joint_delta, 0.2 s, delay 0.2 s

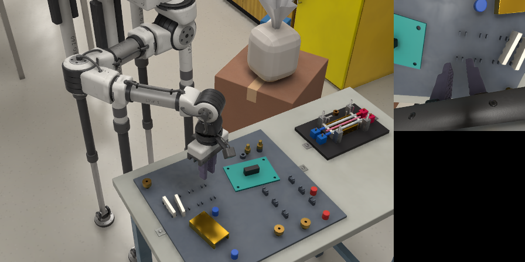R joints 90 94 -87 118 94 -91 23, 608 -224 72, 0 -2 -100, 8 -100 2, 22. Torso joints 671. Base. Camera 1258 -885 1038, -54 52 -66, 70 72 0

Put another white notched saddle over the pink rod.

R577488485411490509482500 T502
